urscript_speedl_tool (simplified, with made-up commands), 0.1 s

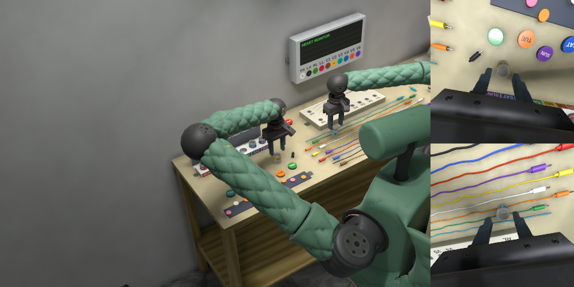R 390 1211 1638, 0 100 -1, -88 0 -47, 45. L 116 1213 1501, 0 100 0, -88 0 -47, 45. Base. Camera 1279, -7 61 79, 99 12 0

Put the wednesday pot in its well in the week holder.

right: speedl(in_tool([-0.006, -0.002, 0.005, 0.00, 0.00, 0.00]), a=5)
right: rq_move(150)
left: speedl(in_tool([0.000, 0.000, 0.000, 0.00, 0.00, 0.00]), a=5)
left: rq_move(150)
set_base([0.000, 0.000, 0.00])
